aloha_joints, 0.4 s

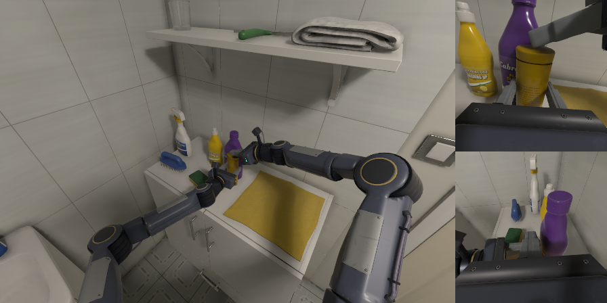R joints 24 45 30 80 36 23 -92, 695 -136 189, 64 64 -42, 70 -71 0, 0. L joints 17 98 74 78 9 -28 69, 697 -133 104, 78 -60 -17, -61 -79 0, 55. Torso joints 517. Camera 60 -14 694, 78 -12 -61, -15 -99 0
[0.305, 1.711, 1.296, 1.354, 0.157, -0.485, 1.209, 0.50, 0.419, 0.788, 0.525, 1.394, 0.635, 0.397, -1.609, 0.00, 0.517]

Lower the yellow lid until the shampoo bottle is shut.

[0.302, 1.708, 1.293, 1.350, 0.162, -0.485, 1.208, 0.45, 0.424, 0.796, 0.528, 1.394, 0.634, 0.395, -1.615, 0.00, 0.517]
